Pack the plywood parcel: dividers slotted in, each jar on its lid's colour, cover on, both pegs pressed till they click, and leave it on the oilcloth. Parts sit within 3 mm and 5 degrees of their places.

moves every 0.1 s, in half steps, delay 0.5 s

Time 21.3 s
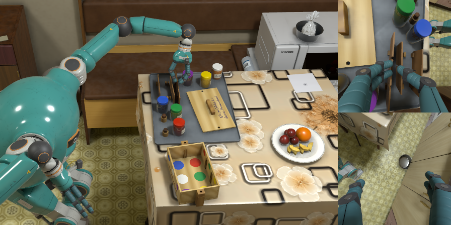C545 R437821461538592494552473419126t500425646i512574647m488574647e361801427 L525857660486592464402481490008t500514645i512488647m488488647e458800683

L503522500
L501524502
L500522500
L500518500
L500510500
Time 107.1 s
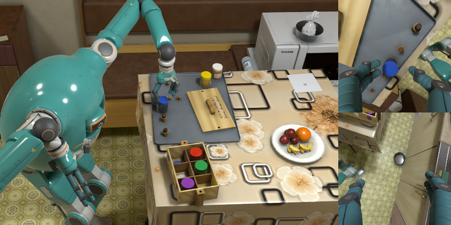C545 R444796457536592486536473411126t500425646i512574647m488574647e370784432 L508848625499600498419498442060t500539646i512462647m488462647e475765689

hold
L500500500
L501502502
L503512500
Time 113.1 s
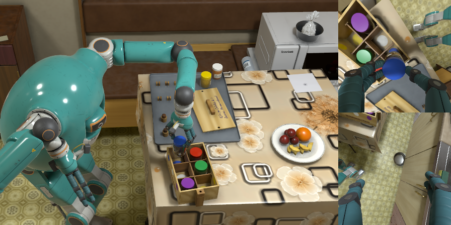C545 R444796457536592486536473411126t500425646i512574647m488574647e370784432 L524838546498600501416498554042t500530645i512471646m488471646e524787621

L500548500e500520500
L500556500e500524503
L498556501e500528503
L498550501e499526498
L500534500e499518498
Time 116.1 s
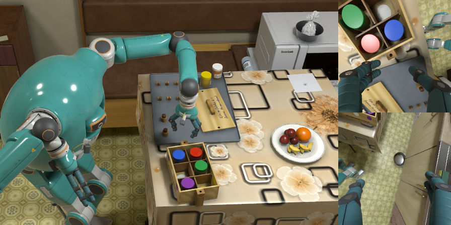C545 R444796457536592486536473411126t500425646i512574647m488574647e370784432 L531846572498600500403498524060t500539645i512462647m488462647e520789646

L529500607500466500500
L528500606500466500500
L529500604500466500500
L529500604502464499500
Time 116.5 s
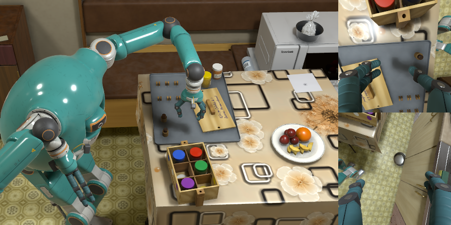C545 R444796457536592486536473411126t500425646i512574647m488574647e370784432 L538846598498600499400498494060t500539645i512462647m488462647e510784665

L528498606503464500500
L528498606500466500500
L530500606500466500500
L530500606500466500500
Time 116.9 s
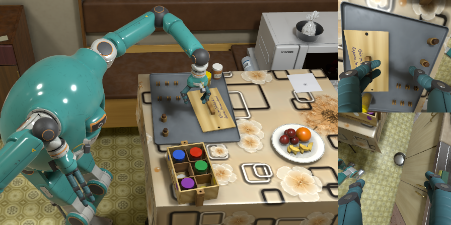C545 R444796457536592486536473411126t500425646i512574647m488574647e370784432 L545846622498600498405498468060t500539645i512462647m488462647e498779678

L529500604500466500500
L528500603502466499500
L526504597503464500500
L523508587500464500500
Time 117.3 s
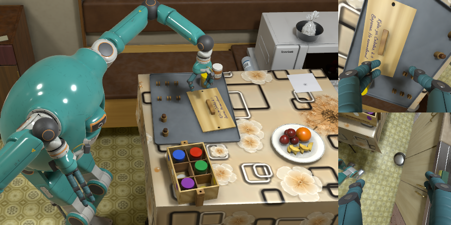C545 R444796457536592486536473411126t500425646i512574647m488574647e370784432 L551846646498600498417497444060t500539645i512462647m488462647e489775684

L517520566500472500500
L512532544502480499500
L506534521502490499500
L502528506
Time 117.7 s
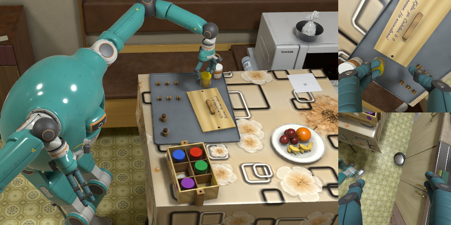C545 R444796457536592486536473411126t500425646i512574647m488574647e370784432 L557846666499600498433497426060t500539645i512462647m488462647e486774685

L500516500
hold
hold
hold
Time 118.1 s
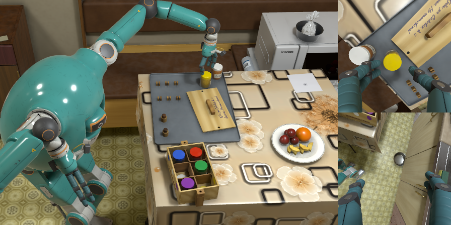C545 R444796457536592486536473411126t500425646i512574647m488574647e370784432 L559852676499600497445497416060t500539645i512462647m488462647e487777685

L501512502
L503524500
L502526499e509504495
L500522500
L500512500
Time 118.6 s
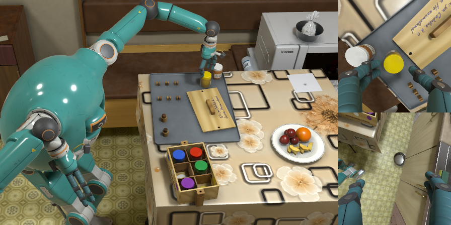C545 R444796457536592486536473411126t500425646i512574647m488574647e370784432 L559854676499600498445498416060t500539645i512462647m488462647e488777685

hold
hold
Lt500496500i500504500m500504500
Lt500495500i500505500m500505500
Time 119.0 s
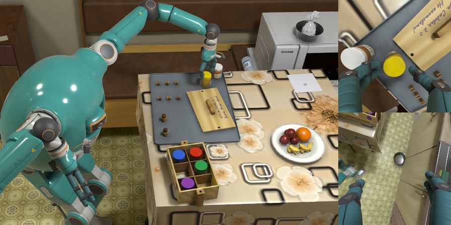C545 R444796457536592486536473411126t500425646i512574647m488574647e370783432 L560858676499600498445498416060t500539645i512462647m488462647e489778685

Lt500495500i500505500m500505500
Lt500495500i500505500m500505500
Lt500495500i500505500m500505500
Lt500495500i500505500m500505500
Lt500501500i500501500m500506500
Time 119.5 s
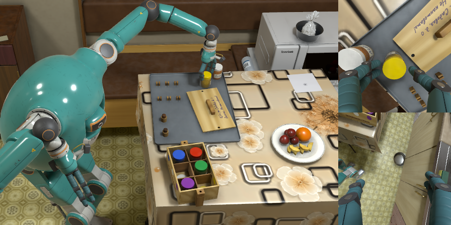C545 R444796457536592486536473411126t500425646i512574647m488574647e370783432 L560859676499600498445498416057t500537645i512464647m488463647e489779685

Lt500494499i500504499m500504499
Lt500483495i500512497m500512497
Lt500473491i500519494m500518494
L500498500t500472490i500521494m500520494
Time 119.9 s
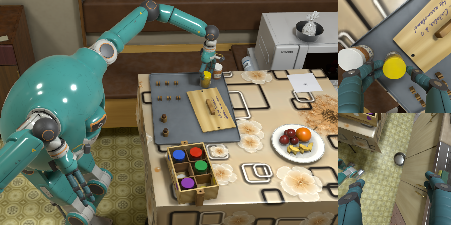C545 R444796457536592486536473411126t500425646i512574647m488574647e370783432 L560859676499600498445498416046t500533646i512469647m488470647e489779685

L500484500t500472490i500521494m500521494
L500470500
L502466499
L502470499
L500480500
